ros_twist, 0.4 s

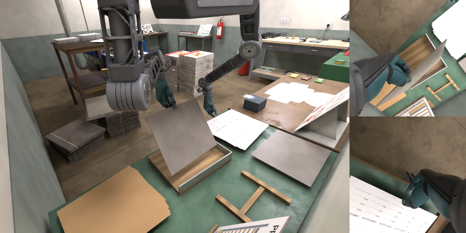R 195 -352 860, -82 4 -57, 56 -12 -82, 9, tips 15 29 124, 15 64 126, 6 43 74, -10 41 66. L 110 49 1096, -87 8 -48, -48 4 88, 0, tips 16 -47 122, 23 -64 124, 7 -62 124, -10 -43 56. Base. Camera -438 484 1465, 67 -53 -51, -64 -77 -4

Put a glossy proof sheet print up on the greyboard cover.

right_twist: {linear: {x: 0.000, y: 0.035, z: -0.003}, angular: {x: 0.00, y: 0.00, z: 0.00}}
right_gripper: {position: 0.006}
right_thumb: {thumb_x: 0.000, thumb_y: 0.005, thumb_z: 0.000}
right_index: {index_x: 0.001, index_y: -0.007, index_z: 0.000}
right_middle: {middle_x: 0.000, middle_y: 0.000, middle_z: 0.000}
right_ring: {ring_x: 0.000, ring_y: 0.000, ring_z: 0.000}
left_twist: {linear: {x: -0.007, y: -0.009, z: -0.032}, angular: {x: -0.11, y: 0.04, z: -0.17}}
left_gripper: {position: 0.000}
left_thumb: {thumb_x: -0.001, thumb_y: -0.003, thumb_z: -0.002}
left_index: {index_x: 0.000, index_y: 0.000, index_z: 0.000}
left_middle: {middle_x: 0.000, middle_y: 0.000, middle_z: 0.003}
left_ring: {ring_x: 0.000, ring_y: 0.000, ring_z: 0.000}
cmd_vel: {linear: {x: 0.000, y: 0.000}, angular: {z: 0.000}}
